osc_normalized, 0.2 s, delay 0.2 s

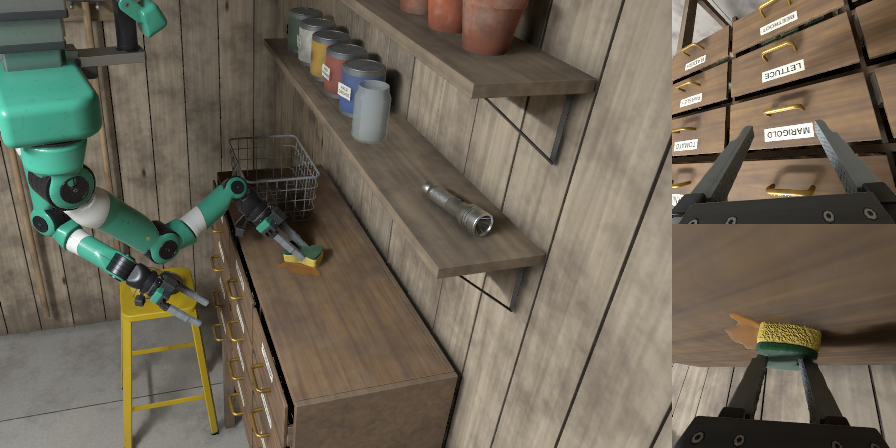R 554 -203 305, 59 -49 -64, 65 76 1, 37. L 306 -87 97, 71 -45 -54, 54 84 0, 80. Base. Camera -125 -1421 1242, 46 72 -52, 86 -50 7

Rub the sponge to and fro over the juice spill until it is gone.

[0.075, -0.106, 0.002, 0.000, 0.000, 0.000, 0.15, 0.000, 0.000, 0.000, 0.000, 0.000, 0.000, -1.00, 0.000, 0.000, 0.000]
